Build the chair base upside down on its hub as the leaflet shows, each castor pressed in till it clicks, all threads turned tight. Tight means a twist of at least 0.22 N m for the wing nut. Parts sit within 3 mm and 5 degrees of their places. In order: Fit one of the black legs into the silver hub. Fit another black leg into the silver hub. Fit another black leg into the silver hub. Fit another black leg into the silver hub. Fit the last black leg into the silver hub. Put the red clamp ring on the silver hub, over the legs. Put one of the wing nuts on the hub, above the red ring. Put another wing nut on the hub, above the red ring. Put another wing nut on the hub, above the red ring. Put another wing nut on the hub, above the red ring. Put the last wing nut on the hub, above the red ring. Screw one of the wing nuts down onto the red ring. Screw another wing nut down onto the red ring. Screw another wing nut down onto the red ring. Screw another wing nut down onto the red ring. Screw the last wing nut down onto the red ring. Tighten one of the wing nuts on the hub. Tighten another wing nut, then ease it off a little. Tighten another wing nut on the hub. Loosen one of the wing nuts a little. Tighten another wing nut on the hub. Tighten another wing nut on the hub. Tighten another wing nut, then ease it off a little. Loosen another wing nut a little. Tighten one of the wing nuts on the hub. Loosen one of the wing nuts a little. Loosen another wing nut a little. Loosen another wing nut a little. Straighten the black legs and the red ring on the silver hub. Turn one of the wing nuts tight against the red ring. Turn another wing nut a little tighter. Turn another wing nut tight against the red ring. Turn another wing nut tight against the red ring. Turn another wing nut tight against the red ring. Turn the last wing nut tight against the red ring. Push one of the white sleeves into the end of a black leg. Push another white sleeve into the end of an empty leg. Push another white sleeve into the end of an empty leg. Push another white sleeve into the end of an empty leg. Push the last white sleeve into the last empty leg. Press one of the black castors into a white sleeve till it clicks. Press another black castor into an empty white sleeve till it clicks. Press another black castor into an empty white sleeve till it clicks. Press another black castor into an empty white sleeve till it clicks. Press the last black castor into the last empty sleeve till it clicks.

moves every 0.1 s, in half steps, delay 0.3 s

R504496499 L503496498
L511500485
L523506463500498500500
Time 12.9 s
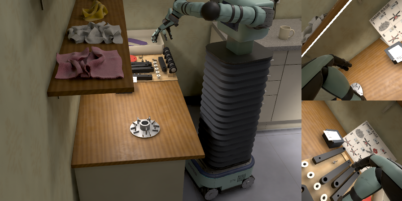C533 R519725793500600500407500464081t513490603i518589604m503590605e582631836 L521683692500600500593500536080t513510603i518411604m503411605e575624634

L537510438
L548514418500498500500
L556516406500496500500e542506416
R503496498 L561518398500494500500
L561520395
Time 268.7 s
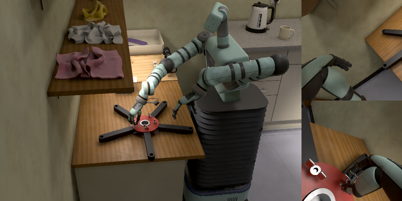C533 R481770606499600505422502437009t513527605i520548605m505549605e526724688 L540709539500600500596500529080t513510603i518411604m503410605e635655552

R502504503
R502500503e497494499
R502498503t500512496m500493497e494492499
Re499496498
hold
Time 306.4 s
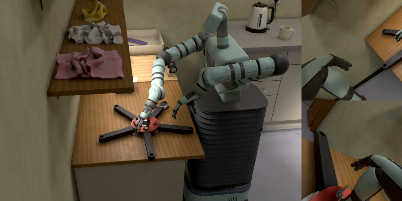C533 R492770592485597483439477424081t509495603i520589604m505589605e522713690 L540709539500600500596500529080t513510603i518411604m503410605e635655552

R469496483
R477496494t502503501
hold
Rt497505501
Rt495505501
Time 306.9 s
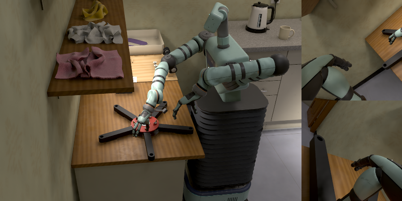C533 R489770584486598483439478424081t517489602i520589604m505589605e528713679 L540709539500600500596500529080t513510603i518411604m503410605e635655552

Rt494505501
Rt493505501
Rt493505501
Rt492505501
R498492504t492505500
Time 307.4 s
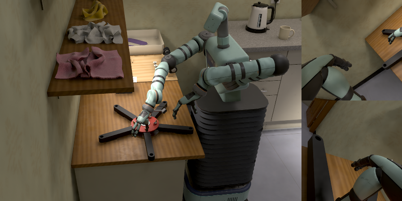C533 R488770584486597483438478424081t518490603i520589604m505589605e529714679 L540709539500600500596500529080t513510603i518411604m503410605e635655552

R498478504t492505500
R496466508t492505500
R489466512t491505501
R473474521t490504500e490482510
R453486534t497500501e490488514
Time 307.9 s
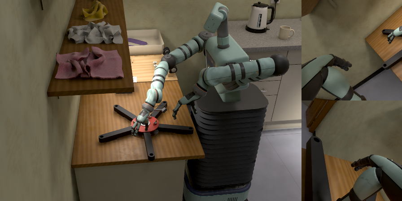C533 R488767584486597483438477425081t516492603i520589604m505589605e528713679 L540709539500600500596500529080t513510603i518411604m503410605e635655552

R439494542t504495500e490500517
R436496544e493506512
R444500538
R465508527
R486520515t501499500
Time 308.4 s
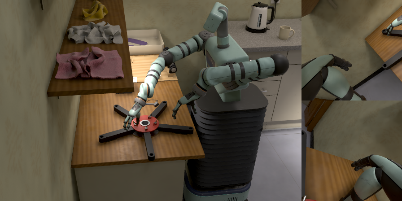C533 R476764591486597483439478424081t510492604i520589604m505589605e525709683 L540709539500600500596500529080t513510603i518411604m503410605e635655552

R497526507
R501522504
R504510502
hold
R503496505
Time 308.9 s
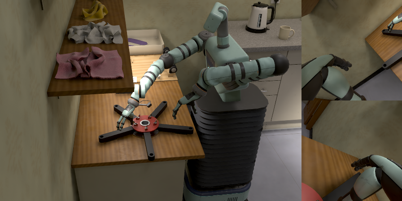C533 R469769596486597483439478424081t512489603i520589604m505589605e526713683 L540709539500600500596500529080t513510603i518411604m503410605e635655552

hold
R504496509
R504496524
R509496535
R524496535
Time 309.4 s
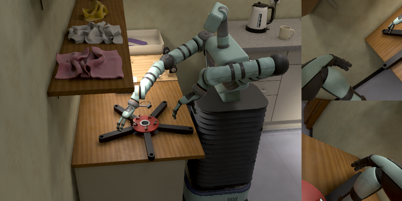C533 R469770596485597483439477424081t512489603i520589604m505589605e527714682 L540709539500600500596500529080t513510603i518411604m503410605e635655552

R536496524
R541496506t500497499e491494518
R541496489t501496499
R532496473
R517496461t503497499
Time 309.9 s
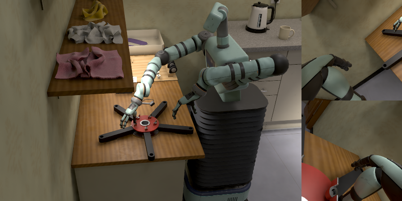C533 R472770602485597483439477424081t512492604i520589604m505589605e520713694 L539709539500600500596500529080t513510603i518411604m503410605e635655552

R497496461t504499500
R482496466
R469496480t503503502
R462496497t502504502
R462498516t500505502
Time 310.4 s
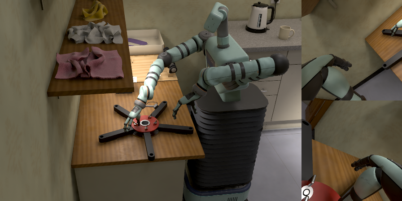C533 R477770594486598483439478424081t512485602i520589604m505589605e523713687 L540709539500600500596500529080t513510603i518411604m503410605e635655552

R472498529t498505502
R484496540t496505502
R502496545t494503501
R521496541t494500500e461484563
R536496531t495498499
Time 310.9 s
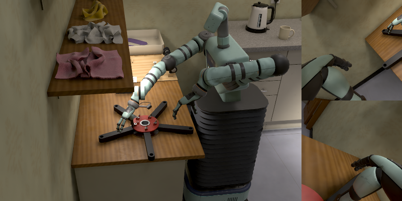C533 R469770594486597483439478424081t518489603i520589604m505589605e528715680 L540709539500600500596500529080t513510603i518411604m503410605e635655552

R545496516t496495498
R545498496t498494498
R537498477t501494498
R523498467t503495499
R507496461t505496499
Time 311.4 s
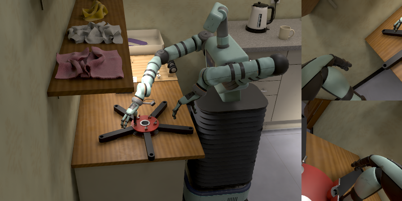C533 R475770602485597483439477424081t509493604i520589604m505589605e520712695 L540709539500600500596500529080t513510603i518411604m503410605e635655552

R490496464t506498500
R475496474t505501501
R465496488t504504502
R461496507t502506502
R465496524t500506502
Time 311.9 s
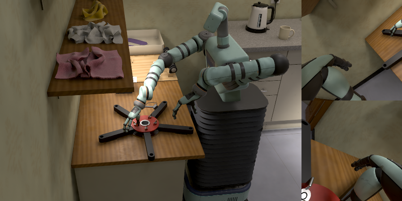C533 R477770594486598483439478424081t511485601i520589604m505589605e524713685 L540709539500600500596500529080t513510603i518411604m503410605e635655552

R477496537t498506502
R494496545t495504501
R513498544t494502500e459482564
R530498537t494499499
R542498522t495497499
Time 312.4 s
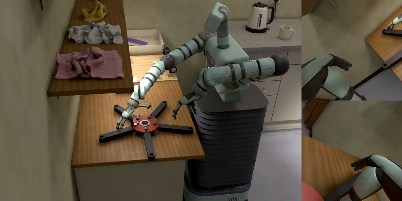C533 R468770597486597483438477425081t518492604i520589604m505589605e527714681 L540709539500600500596500529080t513510603i518411604m503410605e635655552

R546496503t497495498
R540498484t500495498
R530498472
R516496463
R497496463t504499500
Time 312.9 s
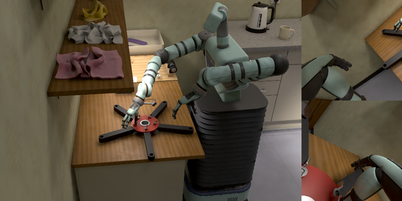C533 R476770601485597483439477424081t508493603i520589604m505589605e519711695 L540709539500600500596500529080t513510603i518411604m503410605e635655552

R480496470t505502501
R468494481t505504501
R462494497t504506502
R464496515t502507502
R474498533t500507502
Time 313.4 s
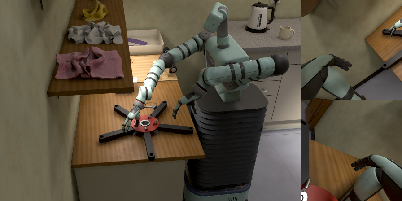C533 R475770593486598483439478424081t512488602i520589604m505589605e525713684 L540709539500600500596500529080t513510603i518411604m503410605e635655552

R486496543t498505501
R506496544t496502500
R523498540t495499500
R536498528t495497499
R545498513t496497499
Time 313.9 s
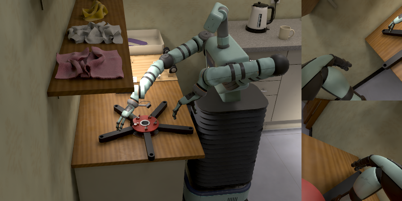C533 R468769598485597483438477425080t518497604i520589604m505589605e526714684 L540709539500600500596500529080t513510603i518411604m503410605e635655552

R544498494t498496499
R535496476
R521496464t503497499
R506496459
R487496463t507502501
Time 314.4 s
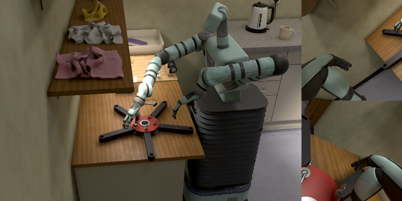C533 R477770601485597483439477424080t509496604i520589604m505589605e520713695 L540709539500600500596500529080t513510603i518411604m503410605e635655552

R472496473t506503501
R463496492
R464496510
R470496528
R481496540t497502501
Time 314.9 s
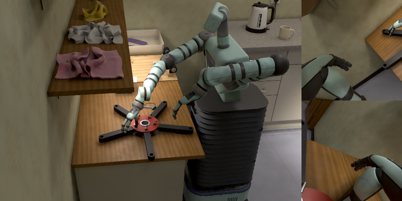C533 R475770592486598483439478424081t515491603i520589604m505589605e527714682 L540709539500600500596500529080t513510603i518411604m503410605e635655552

R497496546t496501500
R517496542t495500500
R533496531t495499500
R535496520t496498499
R523496509
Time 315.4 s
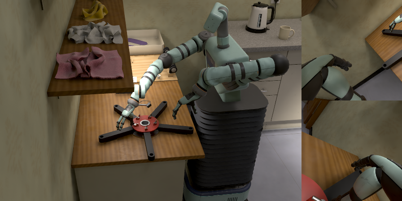C533 R468770599485597483438477425080t516497604i520589604m505589605e524714686 L540709539500600500596500529080t513510603i518411604m503410605e635655552

hold
Rt502495500
Rt504495500
hold
Rt506495499
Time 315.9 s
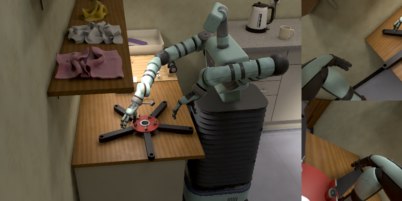C533 R473770602485597483439477424077t509500604i520589604m505589605e520713695 L540709539500600500596500529080t513510603i518411604m503410605e635655552

hold
Rt506495499
Rt506495499
Rt506495499
Rt507495499
Rt507496499
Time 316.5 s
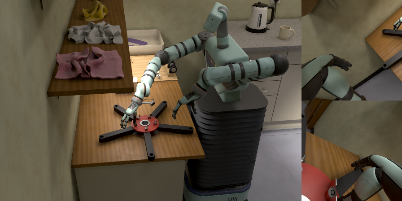C533 R473770603486597483439477424078t511499604i520589604m505589605e520713695 L539709539500600500596500529080t513510603i518411604m503410605e635655552

hold
hold
hold
Rt506495500
hold
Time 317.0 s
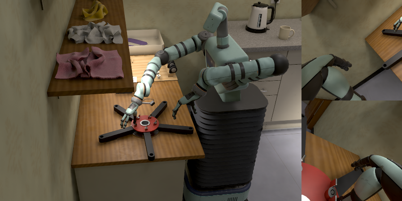C533 R473770603486597483439477424078t513499604i520589604m505589605e520713695 L539709539500600500596500529080t513510603i518411604m503410605e635655552

hold
Rt507496499
hold
hold
Rt506496499
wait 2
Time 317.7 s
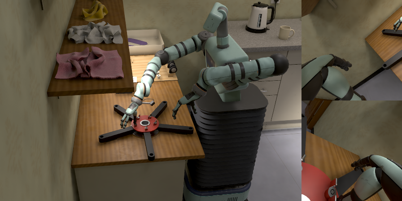C533 R473770603485597483439477424079t514498604i520589604m505589605e520713695 L539709539500600500596500529080t513510603i518411604m503410605e635655552

R507482500
R507464500t506496499
R506444501
R506430501t505497499
R504436502t498496500e494460502
R501450502t494495500
R499470503
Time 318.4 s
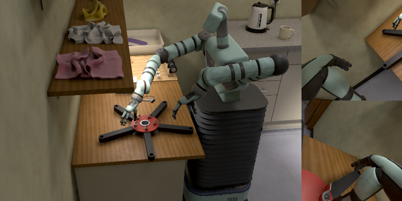C533 R473763602485597483439477424081t518495604i520589604m505589605e519710696 L540709539500600500596500529080t513510603i518411604m503410605e635655552

hold
hold
Rt499500500
B500501500
B500505500
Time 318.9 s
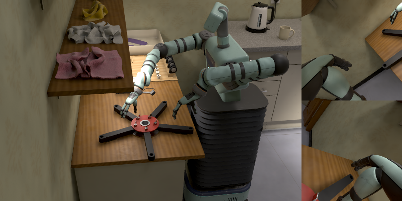C533 R473753602486597483439477424081t514489603i520589604m505589605e517703697 L540709539500600500596500529080t513510603i518411604m503410605e635655552

B500514500
B500523500
B500532500
B501542500
B501549500
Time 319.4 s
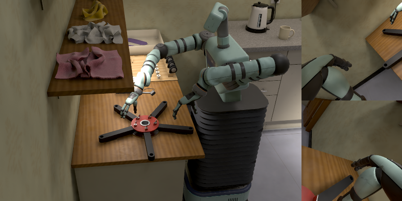C533 R474752601486597482439477424081t513489603i520589604m505589605e518703694 L540708537500600499596500529080t513510603i518411604m503410605e635655549

R502498496 B500555500
B500560500
B501563500
B501566501
B501567501
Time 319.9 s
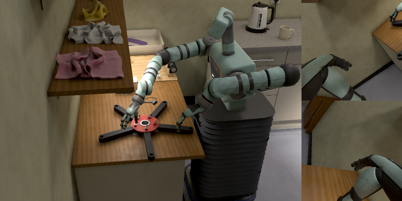C533 R476753576486597483439477424081t513489603i520589604m505589605e520703670 L542709512500600500596500529080t513510603i518411604m503410605e638655525

B501566500
B500563500
B500560500
B501555500
B501548500
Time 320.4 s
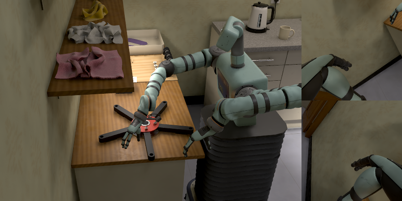C533 R480753539486597483439478424081t513489603i520589604m505589605e524703634 L546709475500600500596500529080t513510603i518411604m503410605e642655489

B500541500
B500533500
B500523500
B500513500
hold
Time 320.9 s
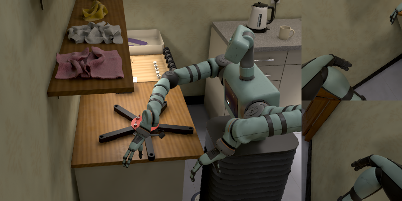C533 R483753510486597483439478424081t513489603i520589604m505589605e527703606 L550709446500600500596500529080t513510603i518411604m503410605e645655460

hold
hold
hold
hold
R494498519499514498500
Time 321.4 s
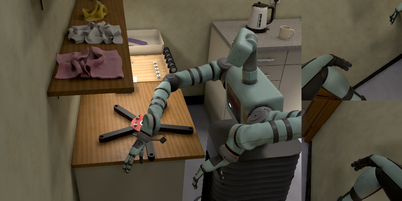C533 R484753504486597483439477424081t513489603i520589604m505589605e528703599 L550709441500600500596500529080t513510603i518411604m503410605e646655454

R482500544498528494500
R474504564499540491500
R467506579498550489500
R461506588495556489500
R458508592493562490500e492502534
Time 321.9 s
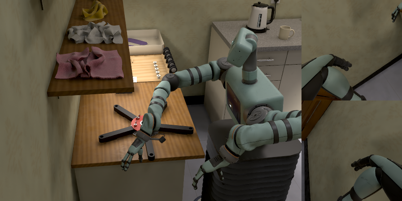C533 R483753506485598483433478429081t513489603i520589604m505589605e527703602 L550709440500600500596500529080t513510603i518411604m503410605e646655454

R458508594493564490500e494500533
R457508597492564491500t500503501i500497501m500497500e495504532
R457508597490564492500t500508501i500492501m500492500
R459508596490564492500t500512501i500488501m500489500
R460508598488564493500t500512500i500489500m500489500
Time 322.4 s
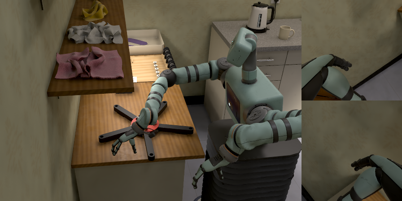C533 R471756532488598485403484479081t513489603i520589604m505589605e524704613 L550709440500600500596500529080t513510603i518411604m503410605e646655454

R459508596488564496500t500511500i500490500m500488500
R459510596489564498500t500503500i500499500m500498500e501504512
R459508596488564501500t500508500i500496500m500495499
R459510596488562501500t500503500m500497500
R461516592489560502500t500504500i500499500m500498500
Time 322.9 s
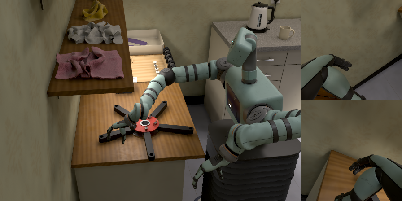C533 R459759558484597482409492540058t513504605i520574606m505575606e524706621 L550709440500600500596500529080t513510603i518411604m503410605e646655454

R469528579491554504500t499500500i500499500m500499500
R477538562492542503500t500503500m500498500
R486538539495526503500t500508499i500496499m500496499
R495534518499512503500t500499500i500499500m500499500
R500518507m500501500
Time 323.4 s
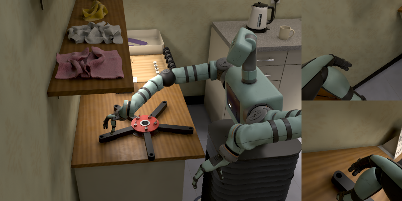C533 R447764582473595484445499584049t513510605i520571606m505571605e525710622 L550709440500600500596500529080t513510603i518411604m503410605e646655454

R502504503i500501500
hold
hold
R503510505
R503522505497500499500
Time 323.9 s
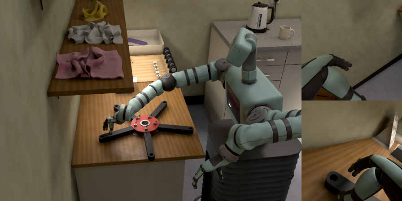C533 R444771588469594486456499590047t513510605i520570605m505569605e526714619 L550709440500600500596500529080t513510603i518411604m503410605e646655454

R502522503
R502518503
R504514502
R502508503
R500504507
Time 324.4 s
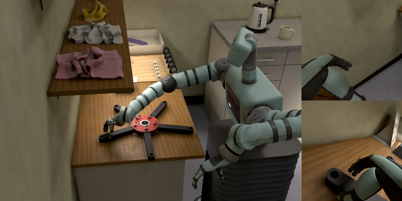C533 R445776588470594485456501590048t513509605i520570605m505570605e526716618 L550709440500600500596500529080t513510603i518411604m503410605e646655454

R499500513
R497498514
R496496512
R500496510
R500496507
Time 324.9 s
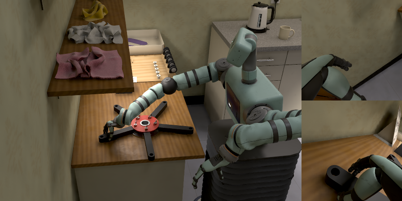C533 R444779589470594485456500590048t513509605i520570605m505570605e527718618 L550709440500600500596500529080t513510603i518411604m503410605e646655454

R500496507
Rt500503500
hold
Rt501505500
R504496499t501506500
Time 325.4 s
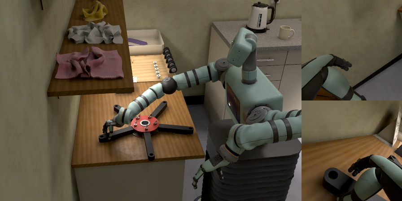C533 R443779591470594485456500590051t512506605i520570605m505570605e527718618 L550709440500600500596500529080t513510603i518411604m503410605e646655454

R507496495
R505496497t501506499
hold
hold
R504496502t500503500
hold
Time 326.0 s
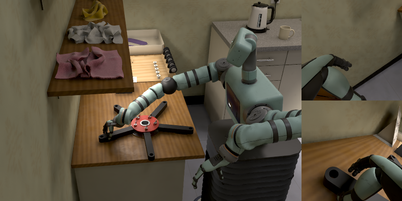C533 R444779590470594485456500590048t513509604i520570605m505570605e527718618 L550709440500600500596500529080t513510603i518411604m503410605e646655454

hold
Rt500502500
R503496501501500502500
R501496504t500501500
R500498510t500501501
R501498512t500501501
R500496510
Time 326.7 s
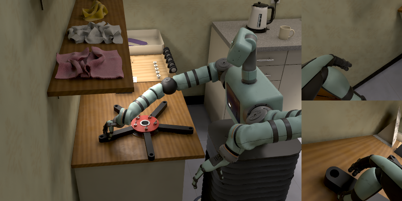C533 R444779590469594485456500590047t513510604i520570605m505570605e527718617 L550709440500600500596500529080t513510603i518411604m503410605e646655454

hold
Rt500505500
hold
Rt500506499
R504498499
R507498495t500506499
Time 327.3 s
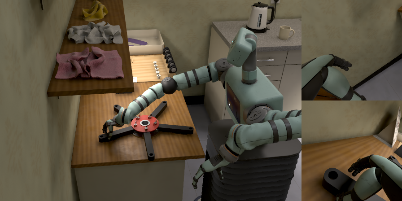C533 R443779591469594485456500590051t513506605i520570605m505570605e527718618 L550709440500600500596500529080t513510603i518411604m503410605e646655454

Rt500505500
hold
hold
R504482502t499503500e497486499
R504466502t499502500
R504452502
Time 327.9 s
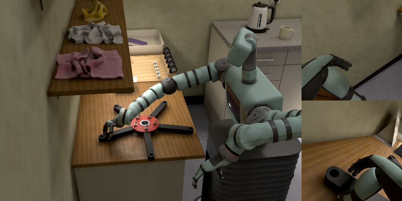C533 R443779590469594485456500590047t513510604i520570605m505570605e527718618 L550709440500600500596500529080t513510603i518411604m503410605e646655454

R507444500500498500500t500501500
R522444490501488497500t500498500
R540450480503476493500t500497500
R564466466507460488500
R583482455508448487500e501480550
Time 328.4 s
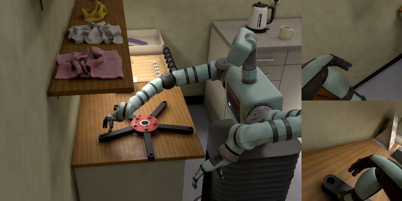C533 R445768590469594485454499589045t512512604i520570605m505570605e525712622 L550709440500600500596500529080t513510603i518411604m503410605e646655454

R596492449511440488500
R602496444514436488500
R605498440515434487500
R606498439516434489500
R605498440517436493500
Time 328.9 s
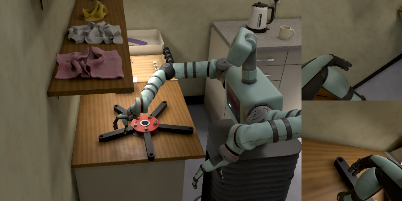C533 R466762578485597483420498560048t512509604i520570605m505570605e525706636 L550709440500600500596500529080t513510603i518411604m503410605e646655454

R600502444518438495500
R586516453514446495500
R569530462511458498500
R543538475506474498500e499518481
R521538488503488498500e501518487
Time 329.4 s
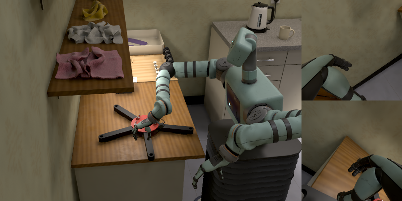C533 R494763562498600495400499504048t512509604i520570605m505570605e525705637 L550709440500600500596500529080t513510603i518411604m503410605e646655454

R509522499502494499500
hold
hold
hold
R501510502500502500500
